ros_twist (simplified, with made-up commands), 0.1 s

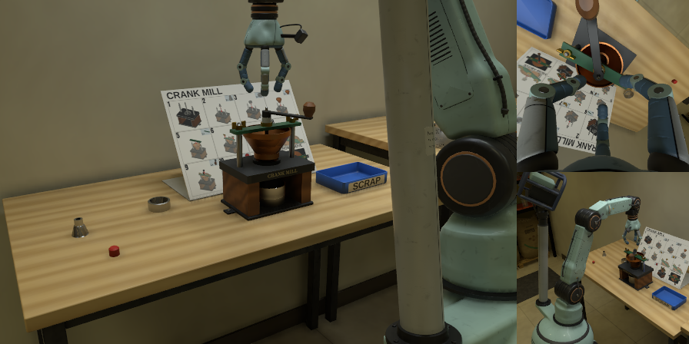R 479 77 292, 1 0 -100, -2 100 0, 56, tips 0 -36 147, 31 18 147, -32 18 147. Base. Camera -423 622 431, 82 -48 -31, -51 -86 -1

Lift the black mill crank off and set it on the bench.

twist: {linear: {x: 0.010, y: -0.014, z: -0.044}, angular: {x: 0.00, y: 0.00, z: 0.00}}
gripper: {position: 0.056}
thumb: {thumb_x: 0.000, thumb_y: 0.000, thumb_z: 0.000}
index: {index_x: 0.000, index_y: 0.000, index_z: 0.000}
middle: {middle_x: 0.000, middle_y: 0.000, middle_z: 0.000}
cmd_vel: {linear: {x: 0.000, y: 0.000}, angular: {z: 0.00}}
